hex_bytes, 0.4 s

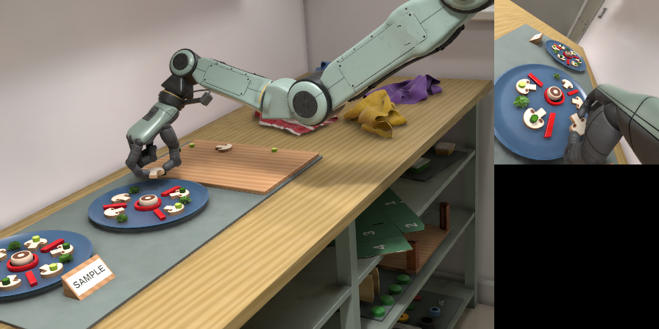R -271 576 1572, -2 100 -1, -85 -2 -52, 19, tips 22 29 129, 23 81 131, 8 52 82, -14 49 73. Base. Camera 627, -3 34 94, 99 10 0

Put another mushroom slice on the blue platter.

86B8909848057FD7CCDD48008008008008008008008008008008067F2800800800
